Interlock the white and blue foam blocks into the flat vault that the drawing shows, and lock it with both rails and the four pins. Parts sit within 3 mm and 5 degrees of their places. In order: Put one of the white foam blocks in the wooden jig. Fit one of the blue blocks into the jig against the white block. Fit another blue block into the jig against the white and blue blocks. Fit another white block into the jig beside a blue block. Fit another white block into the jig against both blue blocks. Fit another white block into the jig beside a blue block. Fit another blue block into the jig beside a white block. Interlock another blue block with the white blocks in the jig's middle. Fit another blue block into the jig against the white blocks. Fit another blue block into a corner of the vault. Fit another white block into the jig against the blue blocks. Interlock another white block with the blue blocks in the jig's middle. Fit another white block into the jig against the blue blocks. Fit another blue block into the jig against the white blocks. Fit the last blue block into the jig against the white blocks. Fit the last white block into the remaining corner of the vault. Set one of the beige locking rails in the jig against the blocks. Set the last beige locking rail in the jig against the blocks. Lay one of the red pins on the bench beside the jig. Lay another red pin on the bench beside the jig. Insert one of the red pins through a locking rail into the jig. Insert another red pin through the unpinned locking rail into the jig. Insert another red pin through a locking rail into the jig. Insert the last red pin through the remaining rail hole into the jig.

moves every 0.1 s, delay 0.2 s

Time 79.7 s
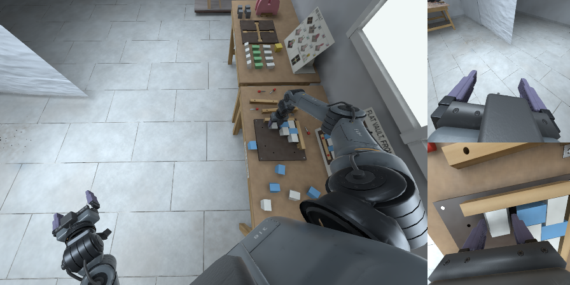C569 R606722367513599501599487501055e609608309 L372645244428544555566517573094e452642136 E464569

R516499500
R515500500
R507499500
R501493499
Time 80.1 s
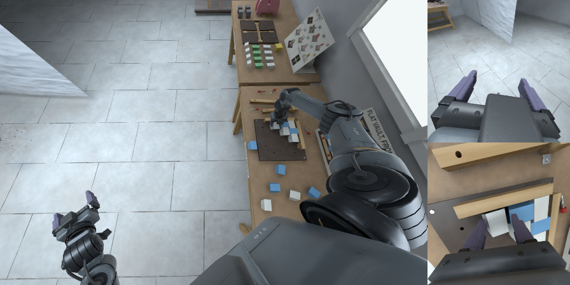C569 R610720367526597501597474501055e608608310 L372645244428544555566517573094e453642136 E464569

R499486496500502500508
R498486487501507500500
R495492474501512501500
R492498457502518503500
